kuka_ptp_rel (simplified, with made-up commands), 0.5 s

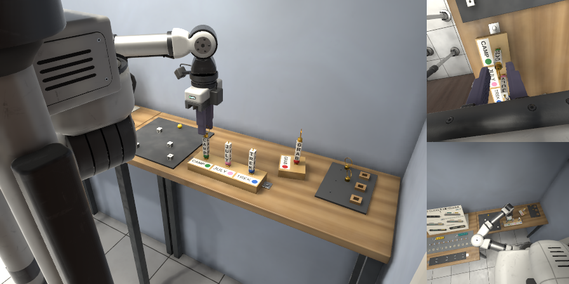R joints -80 95 83 129 82 92 30, 599 95 925, 0 -1 -100, 98 19 0, 26. Torso joints 616. Base. Camera 50 -386 1323, 66 54 -52, 63 -77 -1

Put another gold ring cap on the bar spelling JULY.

PTP_REL {A1 1.99, A2 2.65, A3 -4.79, A4 -1.80, A5 -5.01, A6 2.45, A7 1.85}
GRIP(19.7)
